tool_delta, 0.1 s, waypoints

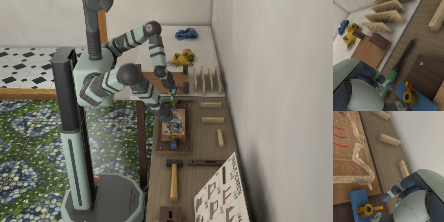R 35 1114 1529, -2 100 0, 83 1 55, 12, tips 13 22 104, 13 56 106, 5 37 62, -8 34 55. L 39 1118 1860, -1 100 -1, -29 -1 -96, 12, tips 13 -22 104, 12 -57 106, 5 -37 62, -9 -33 56. Base. Camera 1217, 0 54 84, 100 0 0

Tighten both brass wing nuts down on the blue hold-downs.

R501500500500500502500t500500501i500500500m500500499r500500499 L500500499500500502501t500500500i500500500m500500500r500500500 B500500500
